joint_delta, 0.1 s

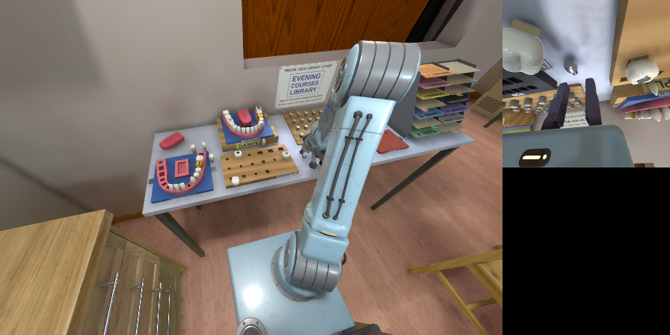R joints 29 27 -3 124 57 19 -94, 492 -209 966, 41 1 -91, 0 100 1, 26. Torso joints 552. Base. Head -14 51. Camera 14 165 1534, 61 -16 -78, -25 -97 0

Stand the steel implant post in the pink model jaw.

R540517535496537482450500 B500500500
